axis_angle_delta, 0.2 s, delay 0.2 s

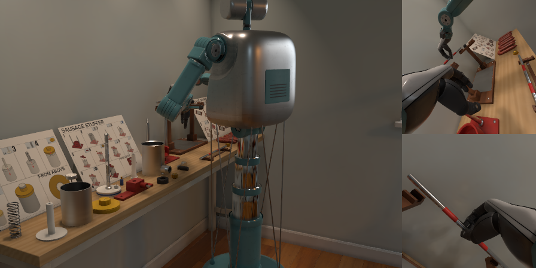R 677 -71 1092, 39 12 -91, 86 32 41, 6, tips 15 36 124, 21 57 125, 4 57 126. L 374 81 1003, 25 -18 -95, -78 54 -31, 40, tips 15 -19 125, 22 -74 125, 4 -74 125. Base. Camera -1257 1452 1376, 72 -66 -20, -67 -74 0

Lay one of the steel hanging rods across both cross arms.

right position: -0.1 0.1 -1.5; rotation: -0.94 -0.34 -0.09 2.2; gripper: 0.0; thumb: 0.1 1.8 -0.6; index: -0.1 -1.0 -0.4; middle: 0.0 -0.7 -0.3
left position: 0.0 0.0 0.0; gripper: 3.9; thumb: 0.0 -0.1 0.0; middle: 0.0 0.0 0.0
